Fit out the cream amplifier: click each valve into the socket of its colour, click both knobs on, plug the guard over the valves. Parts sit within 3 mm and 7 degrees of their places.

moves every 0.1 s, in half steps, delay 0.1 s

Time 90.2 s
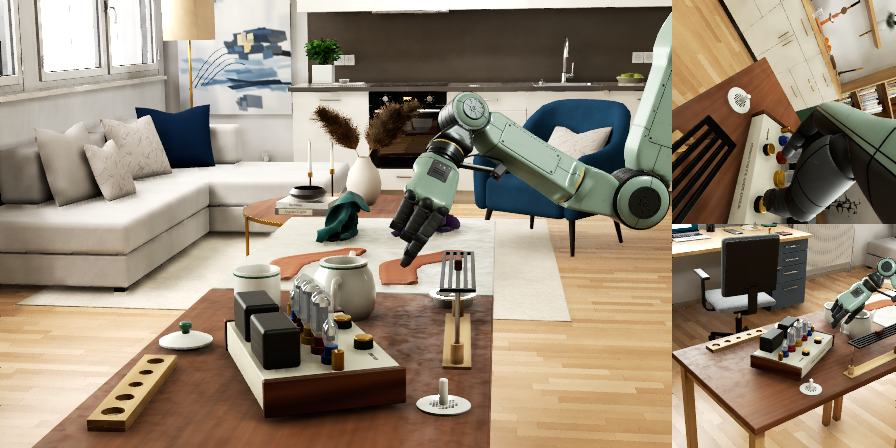C510 R535587667455589506485500401032t519521649i519592650m508552590r487548580e638573696

R564494583501500504500
R563498581501500504500
R556502571
R548504560501500501500
R535506547
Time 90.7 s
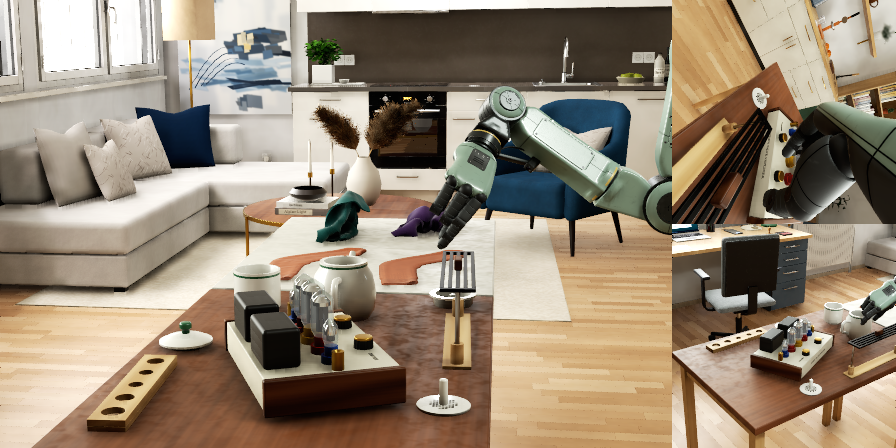C510 R551585688451587506486499401032t519521649i519592650m508552590r487548580e653575698

R522508531
R514506517
hold
hold
hold
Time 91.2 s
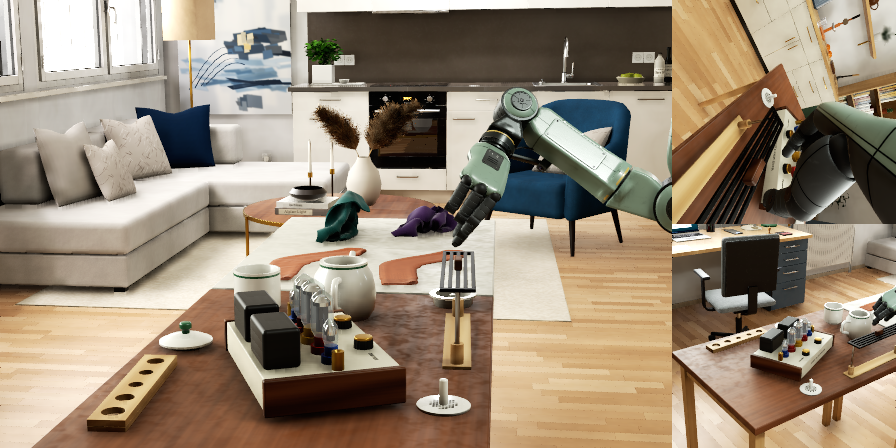C510 R556586694451587507486500401032t519521649i519592650m508552590r487548580e656575698

R500512500
R503524500
R503532500503500500500
R501534499t500503500i500498500
R500528497500498500500t500506500i500495500
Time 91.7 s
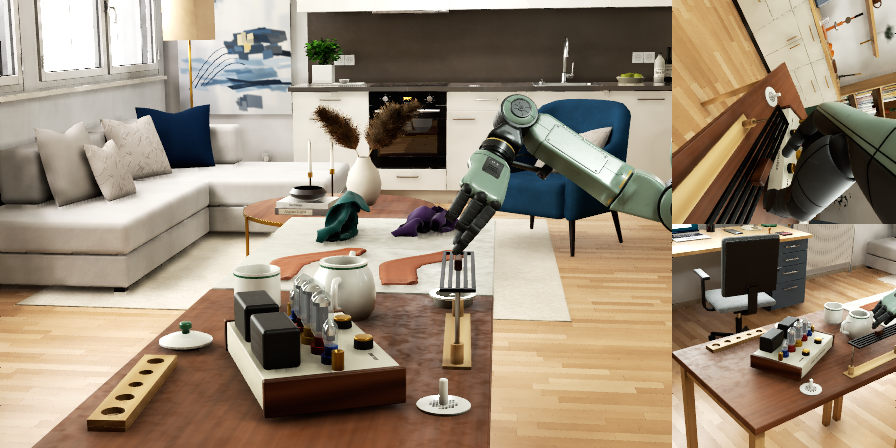C510 R556592694451587508486501401032t519521649i519592650m508552590r487548580e659575697

R500522500
R500516500t500505500i500495500
R500514500t500504500i501495500
R500508500t500504500i501495500
Rt500499500i501495500
